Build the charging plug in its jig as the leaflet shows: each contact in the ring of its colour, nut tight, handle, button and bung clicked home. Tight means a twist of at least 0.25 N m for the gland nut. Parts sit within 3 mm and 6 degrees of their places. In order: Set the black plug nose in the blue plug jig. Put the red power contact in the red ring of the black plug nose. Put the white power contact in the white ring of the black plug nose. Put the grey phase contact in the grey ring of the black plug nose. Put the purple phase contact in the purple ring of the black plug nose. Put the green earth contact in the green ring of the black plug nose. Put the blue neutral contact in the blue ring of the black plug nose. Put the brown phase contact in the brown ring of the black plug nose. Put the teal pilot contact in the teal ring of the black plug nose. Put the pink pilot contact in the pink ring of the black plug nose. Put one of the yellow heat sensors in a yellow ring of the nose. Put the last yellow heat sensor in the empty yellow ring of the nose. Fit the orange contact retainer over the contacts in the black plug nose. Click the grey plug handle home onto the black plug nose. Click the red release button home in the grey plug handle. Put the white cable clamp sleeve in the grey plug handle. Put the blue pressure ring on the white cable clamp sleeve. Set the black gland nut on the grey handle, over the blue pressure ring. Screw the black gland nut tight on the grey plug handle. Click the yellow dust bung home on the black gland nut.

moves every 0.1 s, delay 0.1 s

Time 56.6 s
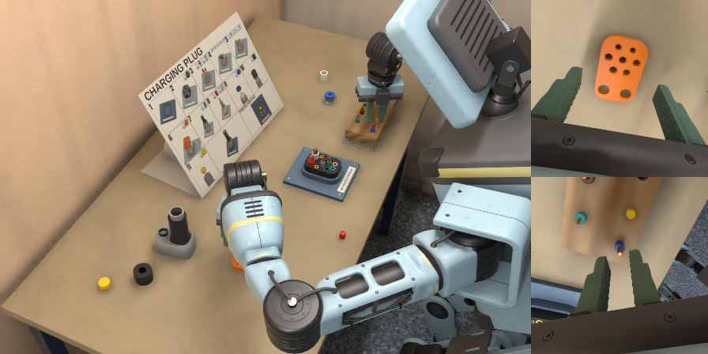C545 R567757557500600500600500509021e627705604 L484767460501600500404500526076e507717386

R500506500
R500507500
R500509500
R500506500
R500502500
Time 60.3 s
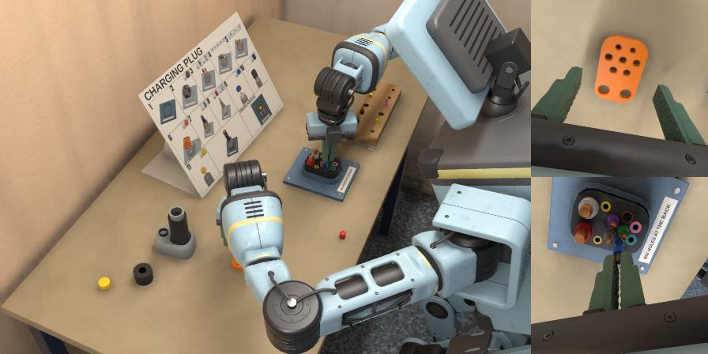C545 R533754518500600500600500509004e584702576 L484767460501600500404500526076e507718386

R500512500
R500509500
hold
hold
R500501500500500500510
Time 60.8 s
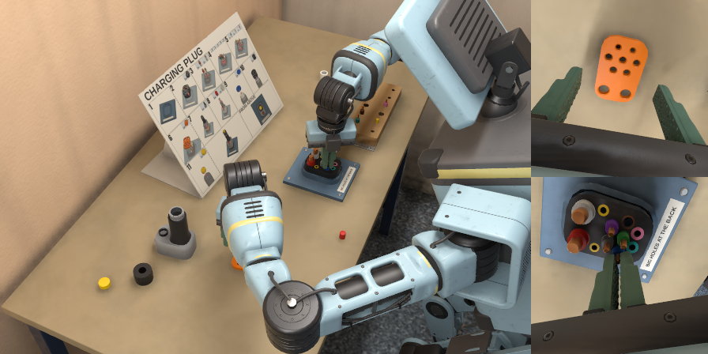C545 R533759518500600500600500509004e584704576 L484767460501600500404500526076e507718386

R500501500500500500505
R500499500
R500491501
R501484503500502500513
R507485514500508500500
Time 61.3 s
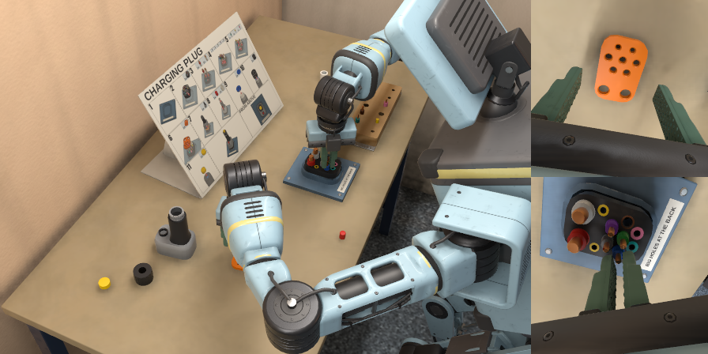C545 R533757518500600500600500509010e584702576 L484767460501600500404500526076e507718386

R514489527500514500500
R519492539500519500500
R522495545500522500500e535494531
R524497547500524500500
R524498547500524500500
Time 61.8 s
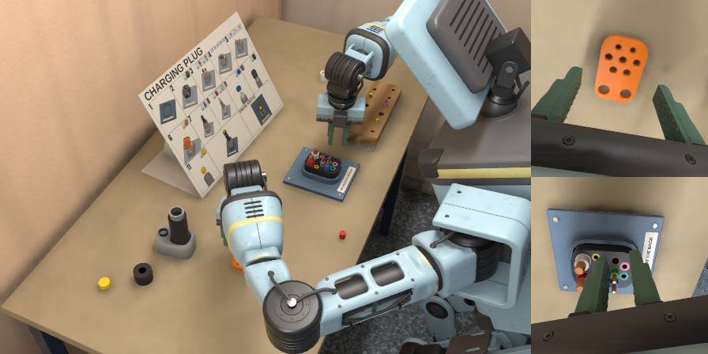C545 R542751536500600500597500477022e600700591 L484767460500600500404500526076e507717386

R525500547501524499500
R524499547501524500500
R523500547500524500500
R523502547500523500500
R523504544500522500500e541500513
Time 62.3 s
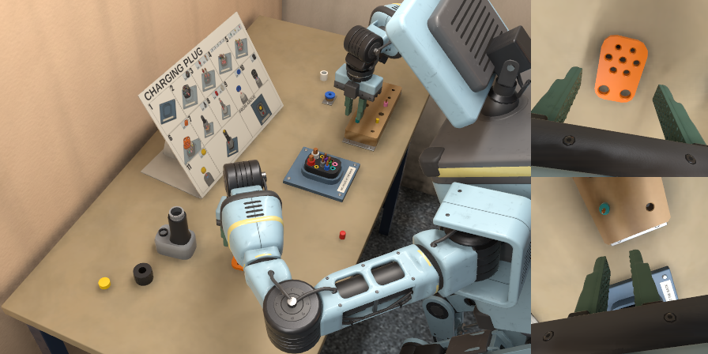C545 R555751562500600500577500436022e623702603 L484767460501600500404500526076e507717386

R520505539500520500500
R513508527501514500500
R507511515501507499500
R503507506500503499500
R501502501500501500500
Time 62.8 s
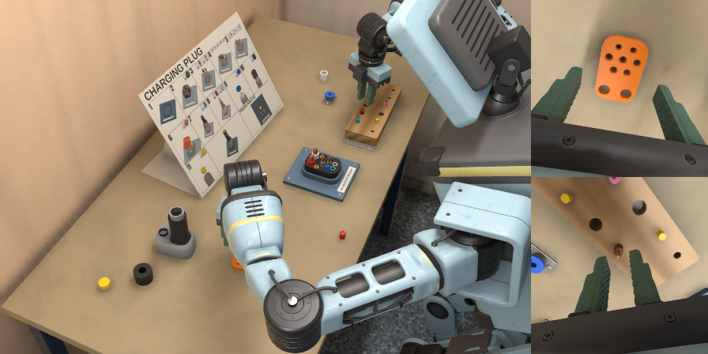C545 R563755578500600500558500418022e635703606 L484767460501600500404500526076e507717386

hold
hold
R499505500
R499509499
R499509499
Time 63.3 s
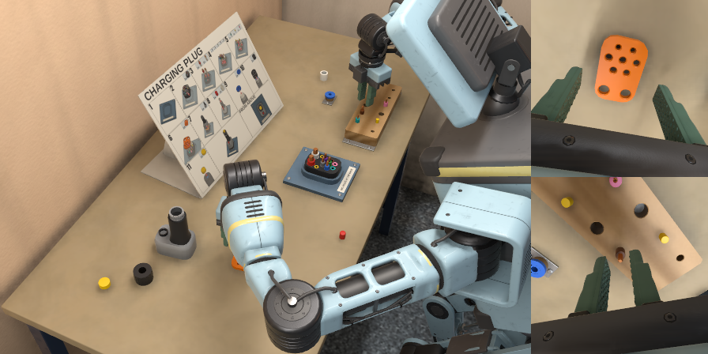C545 R563757578500600500557500418022e635704606 L484767460501600500404500526076e507717386

R500506499
R500507500
R500509500
hold
R500502500
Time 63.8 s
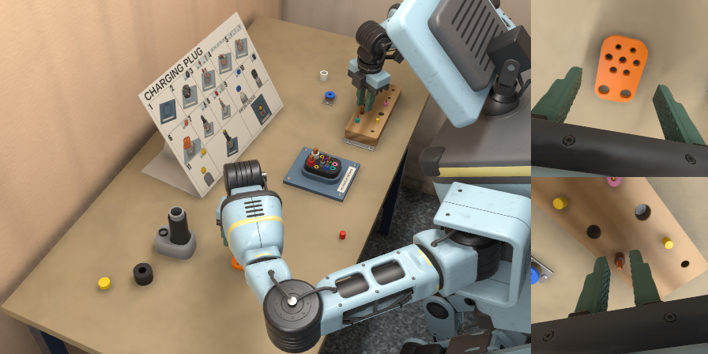C545 R563761577500600500557500418022e634705606 L484767460501600500404500526076e507717386

hold
R500500500500500500478
hold
hold
hold
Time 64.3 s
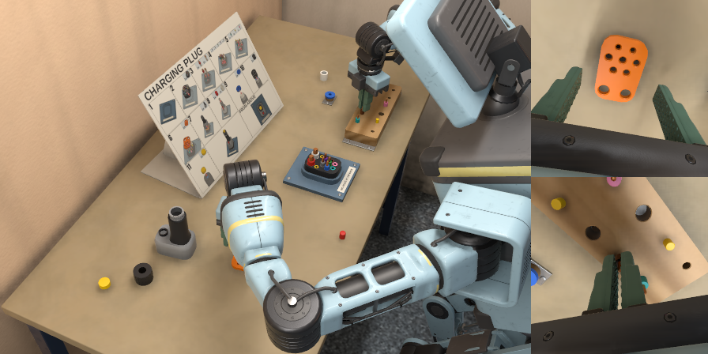C545 R563761577500600500557500418004e634706606 L484767460501600500404500526076e507717386

hold
hold
R500495500
R500487500
R500477499
R499469498
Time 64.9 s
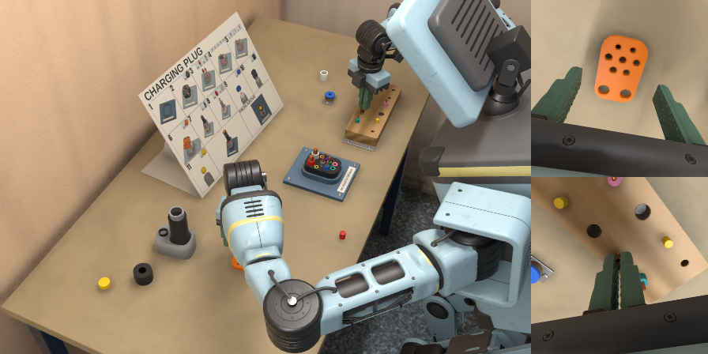C545 R563758577500600500558500418004e634704606 L484767460501600500404500526076e507717386

R494467490
R487471476e478483494
R482479464
R479486459
R478491457
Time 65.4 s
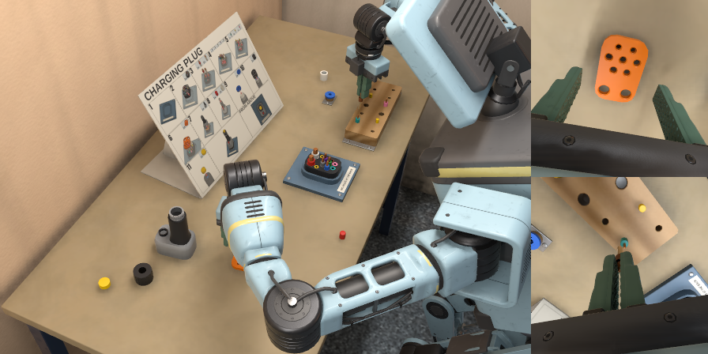C545 R557743565500600500558500418004e622696602 L484767460501600500404500526076e507717386

R478495456
R477498455e460493479
R477501455e462493477
R478503456
R479506458
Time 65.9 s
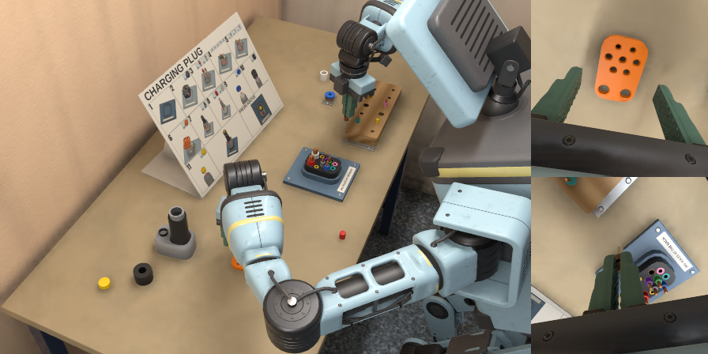C545 R545741541500600500558500418004e600693590 L484767460501600500404500526076e507717386

R482509465
R488513476
R494517487
R498518496
R499514499
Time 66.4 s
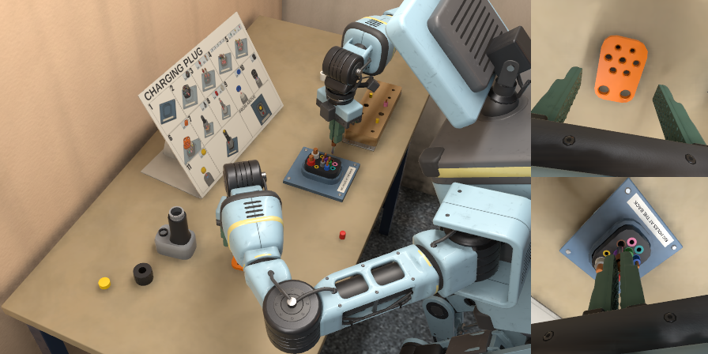C545 R538748527500600500557500418004e591697583 L484767460501600500404500526076e507717386

hold
R500501500
hold
hold
R500501500
R500503500
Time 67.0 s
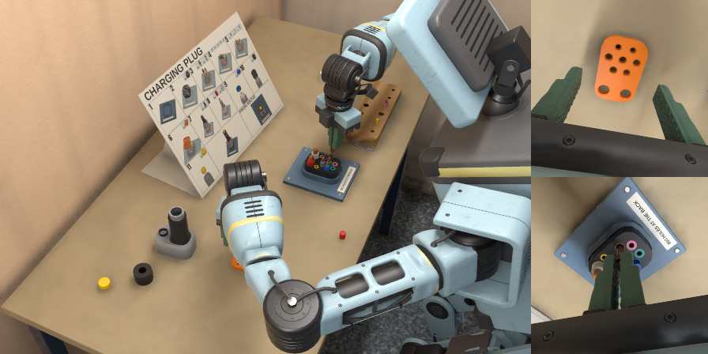C545 R538751527500600500558500418004e591698583 L484767460501600500404500526076e507717386

R500508500
R500511500
R500513500
R500513500
R500511500
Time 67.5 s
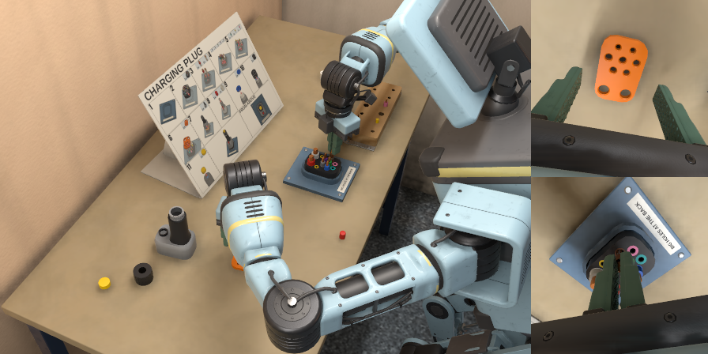C545 R538757527500600500557500418004e591701583 L484767460501600500404500526076e507717386

R500508500
R500505500
hold
hold
R500500500500500500510
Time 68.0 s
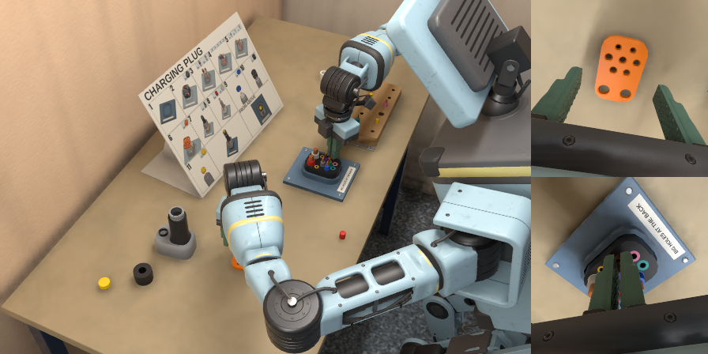C545 R538759527500600500558500418004e591702583 L484767460501600500404500526076e507717386

R500500500500500500505
R500499500
R500491501500499500500
R502483503500495500513
R507484512500481500500
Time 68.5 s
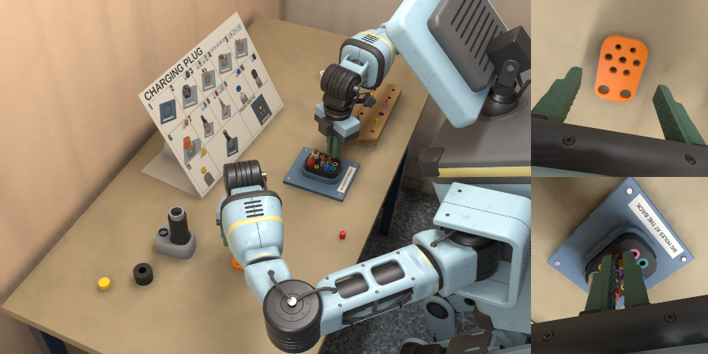C545 R538755528500600500560500420016e591700584 L484767460501600500404500526076e507717386

R512489522500466500500e518492515
R515493528500459500500e523496519
R515495529500457499500
R515498529500456499500
R515498529500456499500
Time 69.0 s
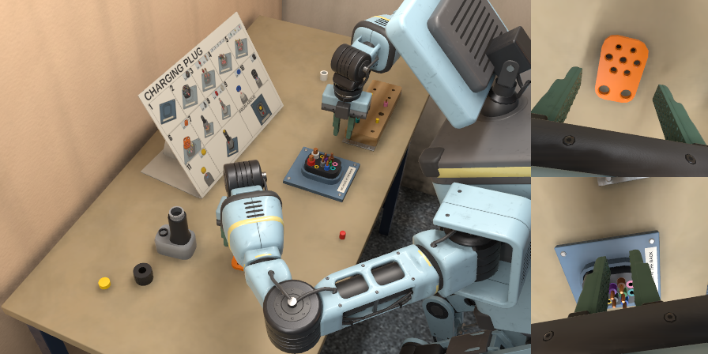C545 R545751542500600500598500481022e603700593 L484767460501600500404500526076e507717386

R516499529499456499500
R516500528499456499500
R516501528500456500500e526502513
R515501529500457500500e527500512
R515503529500456499500
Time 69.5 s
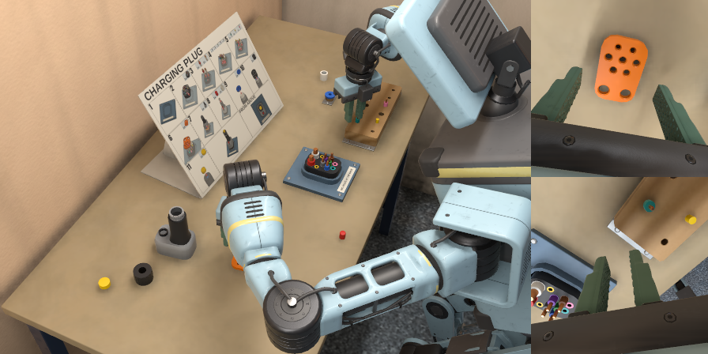C545 R554751558499600500581501559022e618702601 L484767460501600500404500526076e507717386

R515505527500458499500
R511509521500468500500
R507511513500480500500
R503508505500490499500
hold
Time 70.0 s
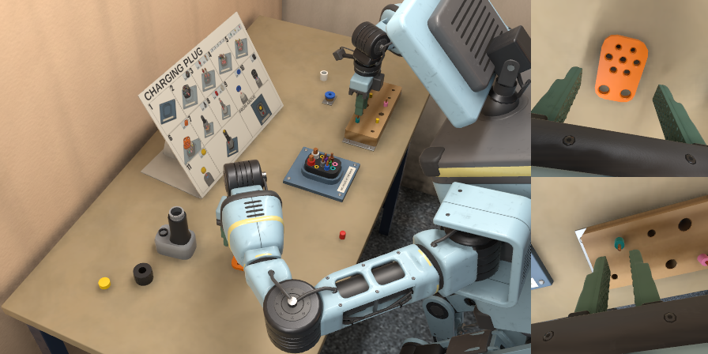C545 R559756567500600500542500591022e626705604 L484767460501600500404500526076e507717386

hold
R500500500
R500501500
R500505501
R500509501
R500508500
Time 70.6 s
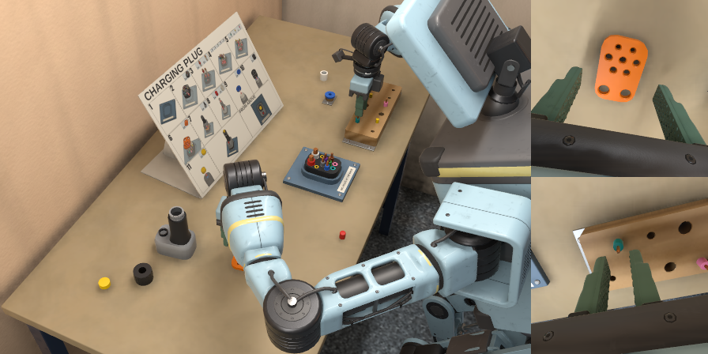C545 R559757567500600500542500591022e626706604 L484767460501600500404500526076e507717386

R499506500
R499508500
R500510500
hold
hold
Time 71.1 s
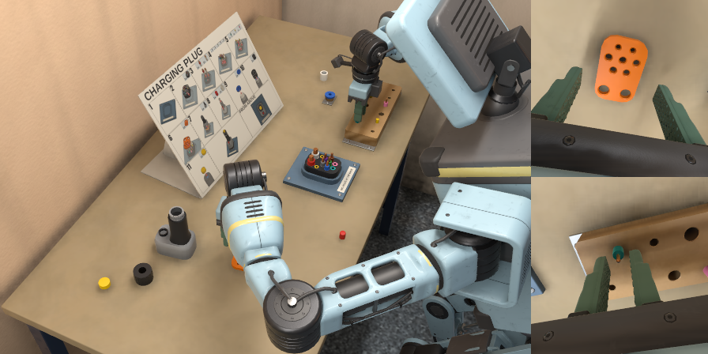C545 R559762567500600500542500591022e626708604 L484767460501600500404500526076e507717386

R500500500500500501478
hold
hold
hold
R500498500
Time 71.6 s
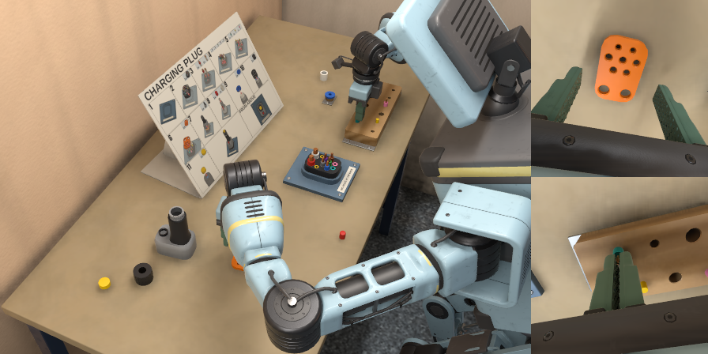C545 R559762567500600500542500591002e627708604 L484767460501600500404500526076e507717386

R500489500
R500480499
R498474496e495485498
R496474490
R490477477
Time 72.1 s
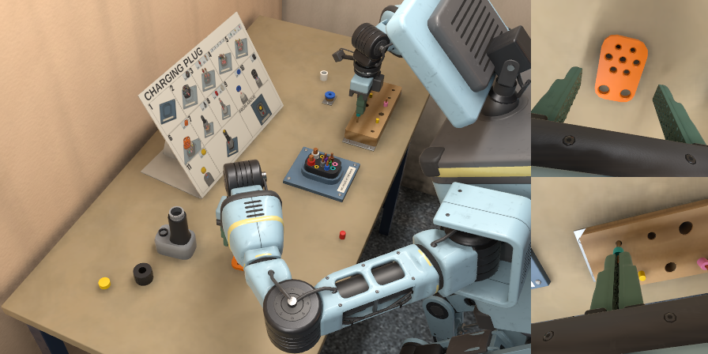C545 R558753566499600500542500591002e625703604 L484767460501600500404500526076e507717386

R484482464
R480485455
R478487451e459488479
R478490450
R478492450
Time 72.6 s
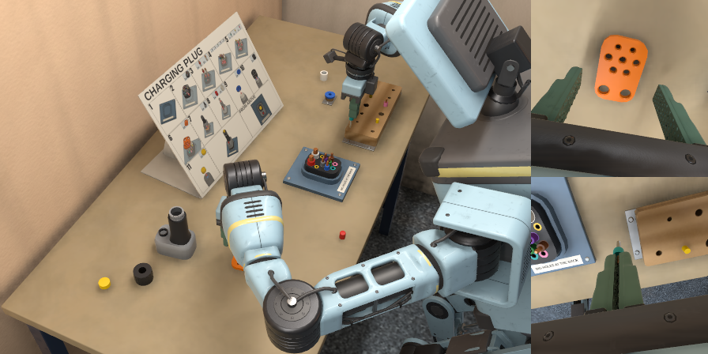C545 R549744544500600500542500591002e604697593 L484767460501600500404500526076e507717386

R479495450
R480499452
R485508463
R490515476
R495519490e492505492
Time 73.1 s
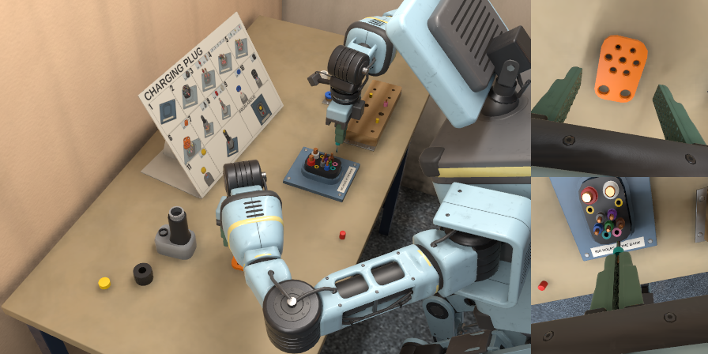C545 R539744521500600500542500591002e587697579 L484767460501600500404500526076e507717386

R498519498e498507499
R500513500e500506501
hold
hold
hold
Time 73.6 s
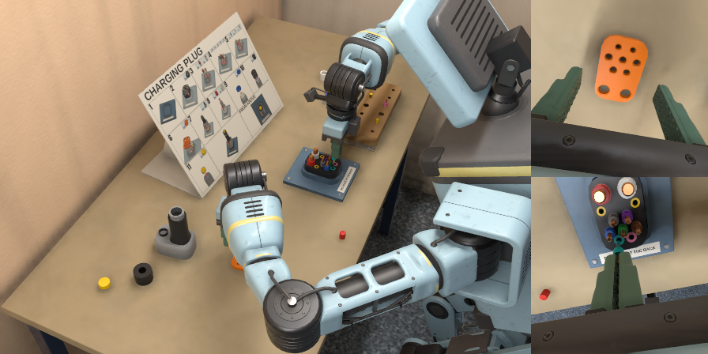C545 R538751519500600500542500591002e587699579 L484767460501600500404500526076e507717386

R501501501
R501503501
R500507501
R500511500
R500513500
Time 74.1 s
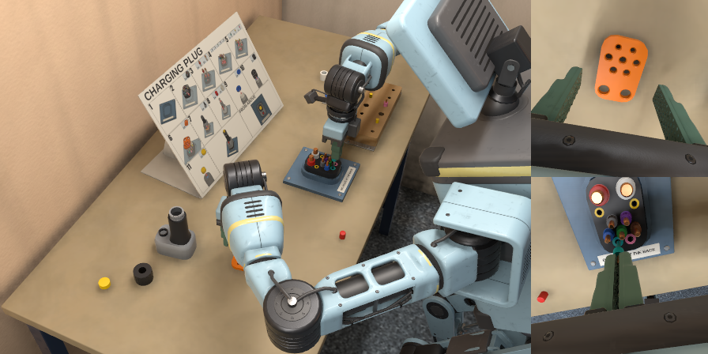C545 R538754519500600500542500591002e587701579 L484767460501600500404500526076e507717386

R500513500
R500511500
R500508500
R500505500
hold
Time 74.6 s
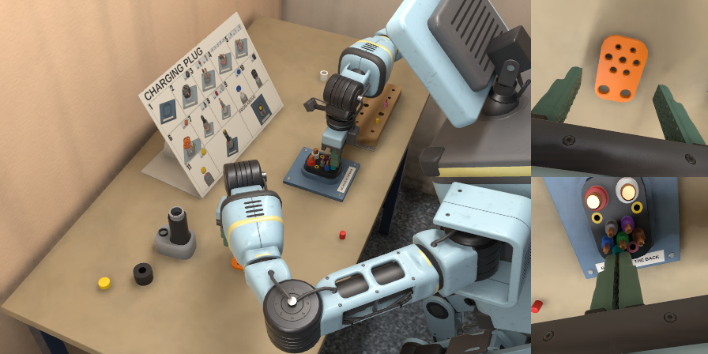C545 R538759519500600500542500591002e587704579 L484767460501600500404500526076e507717386

hold
hold
R500499500500500500510
R500499500500500500506
R500500500
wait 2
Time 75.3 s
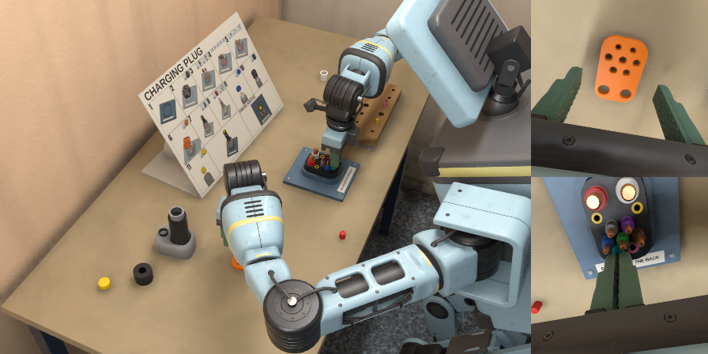C545 R538759519500600500542500591006e587704579 L484767460501600500404500526076e507717386

hold
R500495500
R500487501
R505484508500500500515
R513487519
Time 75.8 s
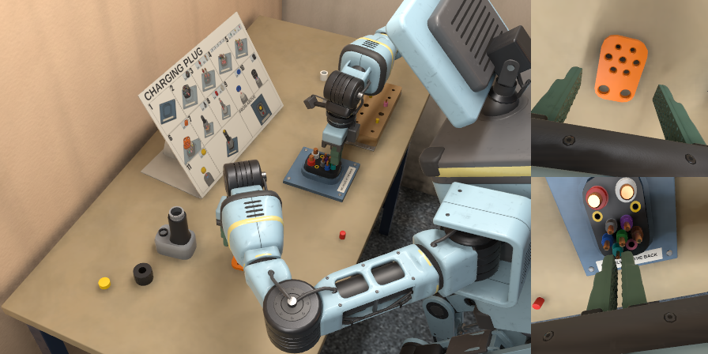C545 R539754521500600500542500591006e588702580 L484767460501600500404500526076e507717386

R520492531
R525495540
R528496543
R529497543e542499528
R529498543e544499525
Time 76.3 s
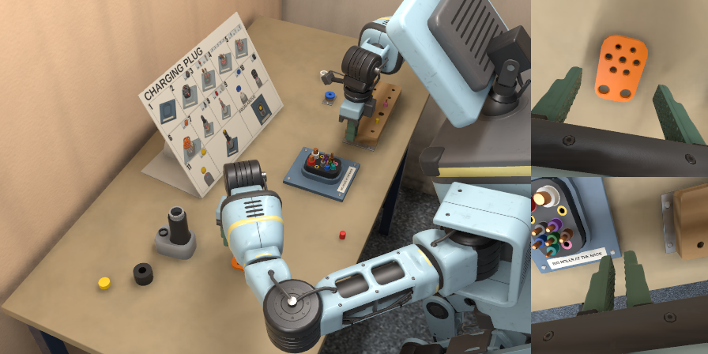C545 R552751541499600500542501591021e607701596 L484767460501600500404500526076e507717386

R529499544e548500523
R528499545
R529501544
R529502543
R528502543
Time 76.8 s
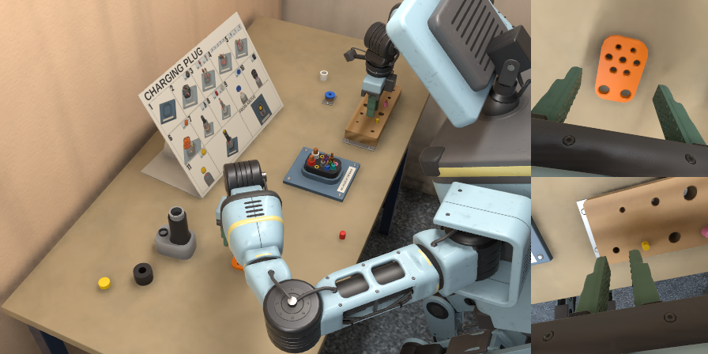C545 R568751565499600500542500591021e634703606 L484767460501600500404501526076e507717386

R527503543
R526505541
R521507532
R512510519
R505509508
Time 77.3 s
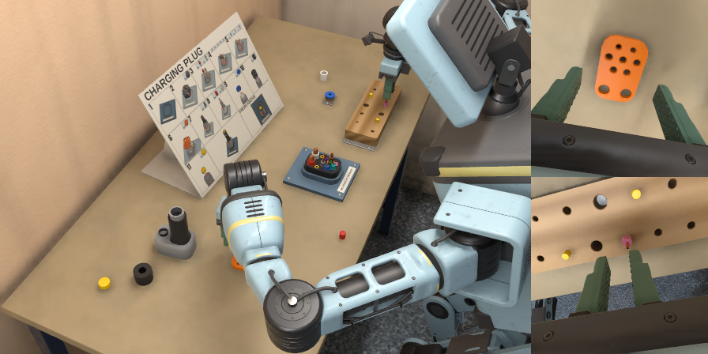C545 R580755584499600500542500591021e654706607 L484767460501600500404500526076e507717386

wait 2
R500500500
hold
R500503500
R501507501e502497500
R501509501e502498500
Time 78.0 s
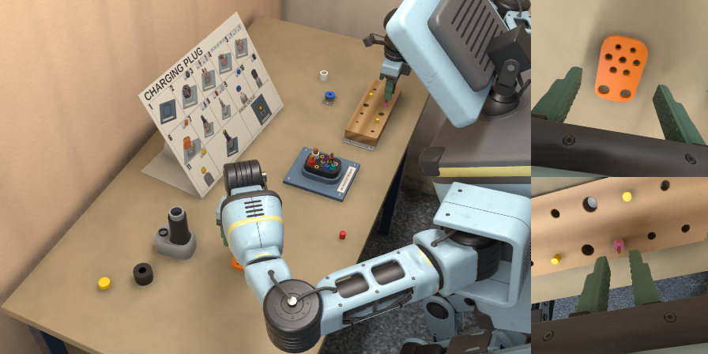C545 R580757585500600500542500591021e654706607 L484767460501600500404500526076e507717386

R500506500e500501500
R500505500
R500508500
R500508500
hold
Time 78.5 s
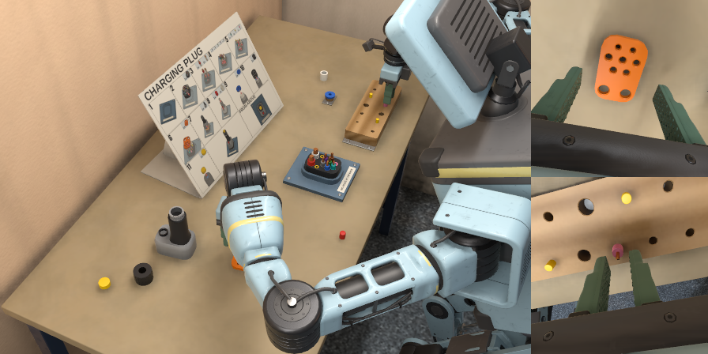C545 R581761585500600500542500591021e655707607 L484767460501600500404500526076e507717386

hold
R500499500500500500478
hold
R500500500
hold
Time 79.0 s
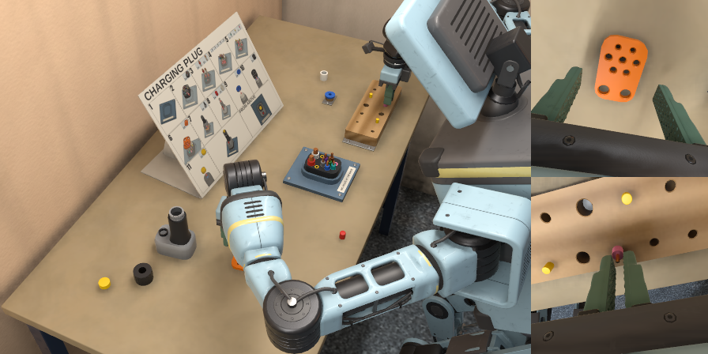C545 R581761585500600500542500591003e655707607 L484767460501600500404500526076e507717386

R500499500
R500490500
R499480500
R498474498
R495473493
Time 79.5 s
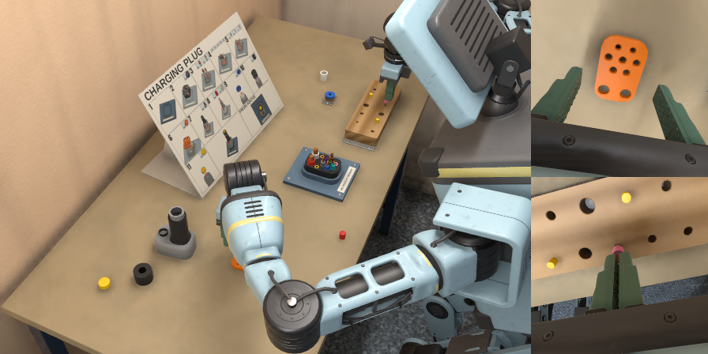C545 R580756585500600500542500591002e654705607 L484767460501600500404500526076e507717386

R488476481
R480481469
R473485460e457487497
R471488456
R470491455
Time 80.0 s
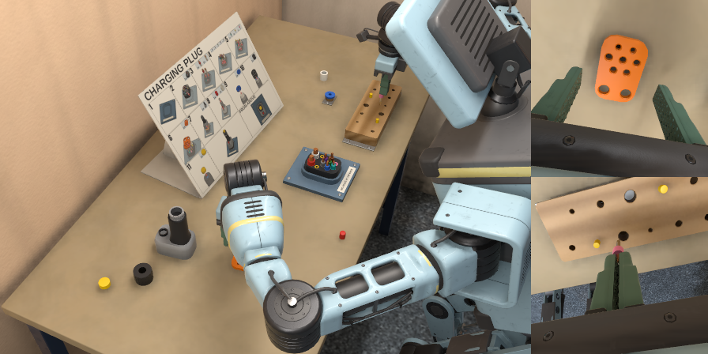C545 R571744570500600500542500591002e635699606 L484767460501600500404500526076e507717386

R471493456
R470494455
R470495455e453490480
R470497454e453489476
R470499455
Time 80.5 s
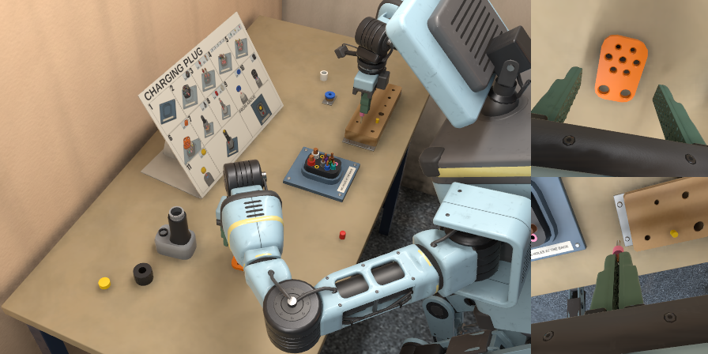C545 R555741545500600500542500591002e608694596 L484767460501600500404500526076e507717386

R470502456
R472504458
R479511468
R487517480
R494520491
